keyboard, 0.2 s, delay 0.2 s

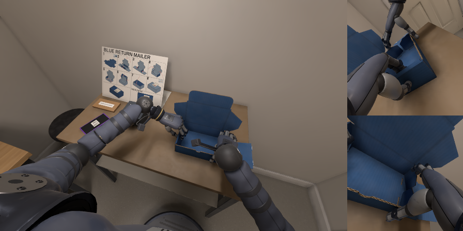R 193 560 285, 4 100 7, 43 -8 90, 96, tips 27 -3 125, 22 129 107, 4 131 107, -13 130 105, -31 124 84. L 26 570 370, 30 95 -7, -91 30 27, 8, tips 17 -39 121, 24 -62 125, 6 -63 124, -10 -41 60, -21 -40 54. Base. Head 17 49. Camera 614, 0 75 66, 100 0 0

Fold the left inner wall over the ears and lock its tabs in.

L> f2 i1 j3 x8 thumb 0 -2 -1 index 0 1 0 little 0 -1 -1
